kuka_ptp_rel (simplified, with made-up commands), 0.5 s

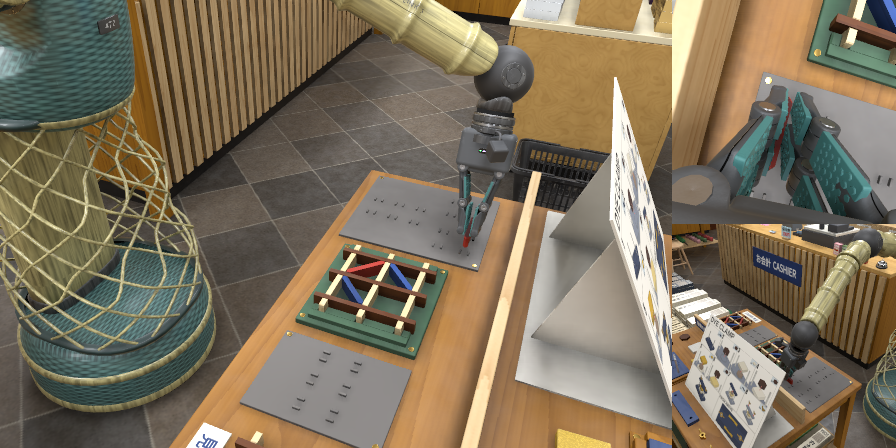R joints 107 -3 14 46 -37 -70 115, 1006 -171 55, 0 -37 -93, -100 2 -1, 7. Torso joints 599. Camera 1062 -937 575, -28 76 -58, 93 36 2

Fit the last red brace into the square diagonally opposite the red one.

PTP_REL {A1 3.29, A2 4.40, A3 -0.59, A4 4.84, A5 2.23, A6 -1.07, A7 8.11}
GRIP(0.1)
